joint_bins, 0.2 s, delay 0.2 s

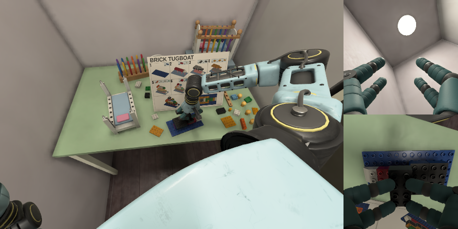R joints 67 77 -98 118 70 -66 -31, 361 -320 67, 0 0 -100, 23 97 0, 12, tips 19 -15 108, 19 14 108, -19 15 109, -19 -15 108. L joints -28 5 7 137 -9 64 98, 294 214 490, 14 -27 95, -2 -96 -27, 46, tips 19 31 131, 19 -32 131, -19 -31 131, -19 31 131. Torso joints 731. Base. Head -34 57. Camera 108 -40 659, 44 -31 -84, -57 -82 0

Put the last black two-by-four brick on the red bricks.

125 129 126 128 123 134 128 0 128 128 128 128 128 128 128 128 128 128 128 128 128 128 128 128 128 128 128 106 128 128 128 128 128 128 128 128 128 128 128 128 128 128 128 128 128 128
